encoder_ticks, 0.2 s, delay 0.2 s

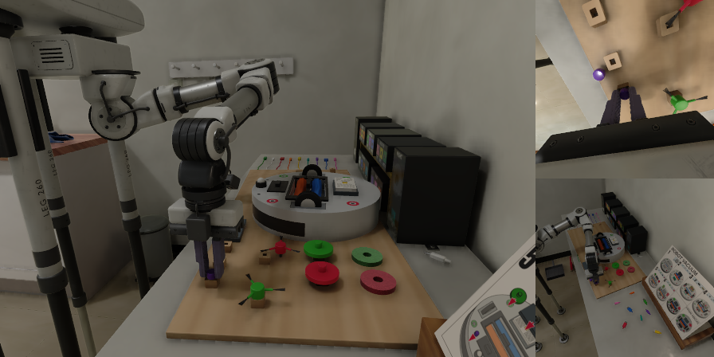R joints -19 104 100 122 83 75 -9, 551 -265 43, 0 0 -100, 100 -3 0, 16. Torso joints 638. Base. Camera 720 -696 339, -15 95 -29, 99 15 -2
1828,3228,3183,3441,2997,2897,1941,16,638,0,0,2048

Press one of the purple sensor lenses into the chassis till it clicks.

1806,3257,3134,3445,2948,2923,1958,0,638,0,0,2048
